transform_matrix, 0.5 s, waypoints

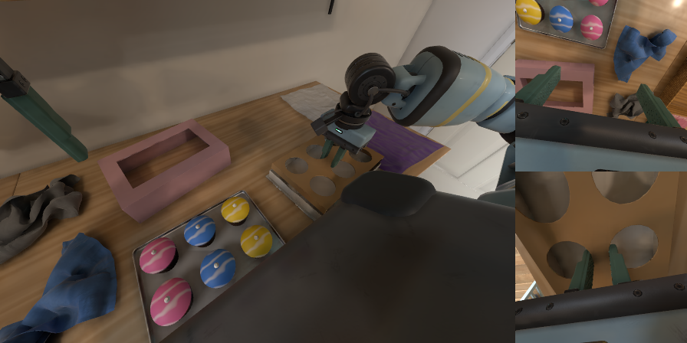R 349 -395 58, 1 0 -100, 100 7 1, 22. L 421 99 271, 0 0 -100, 0 100 0, 110. Base. Head -35 50. Camera 193 -44 398, 53 -37 -77, -57 -82 0
right matrix: -0.069 0.998 0.008 0.349 0.998 0.069 0.002 -0.395 0.002 0.008 -1.000 0.058; gripper: 0.022
left matrix: -1.000 -0.001 0.000 0.421 -0.001 1.000 -0.001 0.099 0.000 -0.001 -1.000 0.271; gripper: 0.110
base: 0.000 0.000 0.000
head: -0.611 0.873

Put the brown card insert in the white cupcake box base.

right matrix: -0.069 0.998 0.009 0.349 0.998 0.069 0.003 -0.395 0.002 0.009 -1.000 0.045; gripper: 0.020
